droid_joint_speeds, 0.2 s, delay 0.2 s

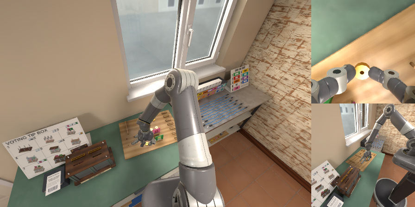R joints 4 50 25 117 -60 28 -11, 494 140 72, 0 0 -100, 40 92 0, 19, tips 0 -24 174, 30 105 172, 0 18 175, -30 105 172. Torso joints 871. Base. Camera 22 144 963, 71 -11 -70, -16 -99 0

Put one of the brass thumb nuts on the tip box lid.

[-0.03, -0.20, 0.41, -0.13, 0.16, 0.53, -0.48, 0.98, 0.000, 0.000, 0.000, 0.000, 0.000, 0.000, 0.000, 0.000, 0.000, 0.000, 0.000, 0.000, 0.003, 0.000, 0.000, 0.00]
